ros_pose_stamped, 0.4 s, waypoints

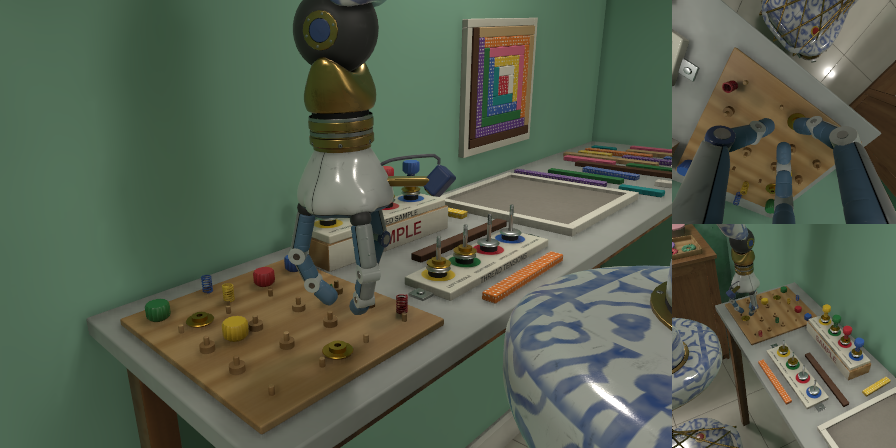R 351 183 68, 0 -2 -100, -29 96 -2, 26, tips 0 -21 146, 18 10 147, -18 10 146. Base. Camera -80 468 314, 80 -51 -32, -54 -84 -4
pose: {position: {x: 0.3507, y: 0.1830, z: 0.0684}, orientation: {x: 0.146, y: -0.989, z: 0.009, w: 0.003}}
gripper: {position: 0.0261}
thumb: {thumb_x: 0.0000, thumb_y: -0.0210, thumb_z: 0.1462}
index: {index_x: 0.0183, index_y: 0.0104, index_z: 0.1466}
middle: {middle_x: -0.0183, middle_y: 0.0103, middle_z: 0.1464}
base: {forward: 0.0000, left: 0.0000, turn_left: 0.000}

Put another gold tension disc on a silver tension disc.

pose: {position: {x: 0.3433, y: 0.2052, z: 0.0456}, orientation: {x: 0.181, y: -0.983, z: 0.005, w: 0.002}}
gripper: {position: 0.0263}
thumb: {thumb_x: 0.0000, thumb_y: -0.0207, thumb_z: 0.1462}
index: {index_x: 0.0181, index_y: 0.0102, index_z: 0.1462}
middle: {middle_x: -0.0185, middle_y: 0.0103, middle_z: 0.1464}
